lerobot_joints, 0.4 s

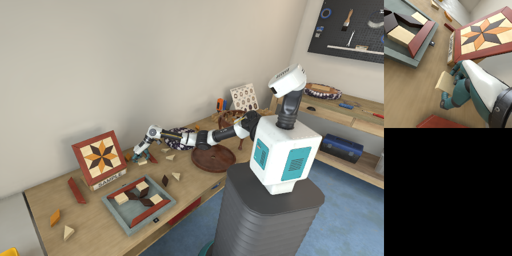R joints 36 36 62 52 -70 -39, 562 -489 48, 0 0 -100, 94 34 0, 30, tips 15 15 110, 16 77 108, 6 44 67, -10 40 60, -21 40 54. Torso joints 323. Base. Camera 561 581 884, -25 -84 -48, -97 25 7
{"j1.pos": 35.9, "j2.pos": 36.5, "j3.pos": 62.1, "j4.pos": 52.3, "j5.pos": -69.6, "j6.pos": -38.5, "grip.pos": 32, "thumb_x.pos": 15.4, "thumb_y.pos": 14.9, "thumb_z.pos": 110.1, "index_x.pos": 15.9, "index_y.pos": 76.9, "index_z.pos": 108.4, "middle_x.pos": 6.4, "middle_y.pos": 43.8, "middle_z.pos": 67.0, "ring_x.pos": -9.9, "ring_y.pos": 40.2, "ring_z.pos": 59.8, "little_x.pos": -21.3, "little_y.pos": 39.9, "little_z.pos": 54.2, "t1.pos": 322.5, "forward.pos": 0.0, "left.pos": 0.0, "turn_left.pos": 0.0}

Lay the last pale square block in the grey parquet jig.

{"j1.pos": 31.7, "j2.pos": 28.7, "j3.pos": 76.7, "j4.pos": 43.3, "j5.pos": -74.3, "j6.pos": -28.8, "grip.pos": 17, "thumb_x.pos": 15.9, "thumb_y.pos": 21.5, "thumb_z.pos": 109.2, "index_x.pos": 16.2, "index_y.pos": 71.5, "index_z.pos": 107.2, "middle_x.pos": 6.5, "middle_y.pos": 43.8, "middle_z.pos": 63.5, "ring_x.pos": -9.9, "ring_y.pos": 41.2, "ring_z.pos": 57.6, "little_x.pos": -21.4, "little_y.pos": 41.1, "little_z.pos": 51.8, "t1.pos": 322.5, "forward.pos": 0.0, "left.pos": 0.0, "turn_left.pos": 0.0}
